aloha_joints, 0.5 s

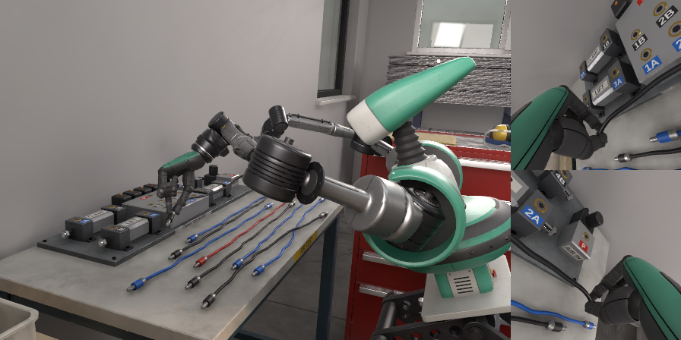R joints 130 50 -91 98 58 -99 47, 639 -295 90, -11 -41 -91, 97 -24 0, 0, tips 15 39 125, 16 55 126, 6 44 69, -10 40 61, -21 39 55. L joints 141 42 -105 97 67 -97 56, 636 250 94, -12 41 -91, -96 -28 0, 0, tips 16 -36 124, 16 -54 126, 6 -44 68, -10 -41 61, -22 -40 55. Torso joints 66. Base. Camera 76 1103 413, 38 -90 -21, -92 -40 5
[2.463, 0.739, -1.825, 1.690, 1.173, -1.695, 0.982, 0.00, 0.016, -0.036, 0.124, 0.016, -0.054, 0.126, 0.006, -0.044, 0.068, -0.010, -0.041, 0.061, -0.022, -0.040, 0.055, 2.268, 0.877, -1.591, 1.715, 1.017, -1.728, 0.819, 0.00, 0.015, 0.039, 0.125, 0.016, 0.055, 0.126, 0.006, 0.044, 0.069, -0.010, 0.040, 0.061, -0.021, 0.039, 0.055, 0.066, 0.000, 0.000, 0.000]

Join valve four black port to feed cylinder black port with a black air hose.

[2.478, 0.822, -1.732, 1.679, 1.304, -1.619, 1.184, 0.00, 0.016, -0.043, 0.123, 0.018, -0.043, 0.123, 0.006, -0.044, 0.069, -0.010, -0.041, 0.061, -0.021, -0.040, 0.055, 2.277, 0.973, -1.493, 1.673, 1.180, -1.648, 0.979, 0.00, 0.018, 0.071, 0.110, 0.023, 0.021, 0.110, 0.006, 0.044, 0.064, -0.010, 0.041, 0.057, -0.021, 0.040, 0.053, 0.066, 0.000, 0.000, 0.000]
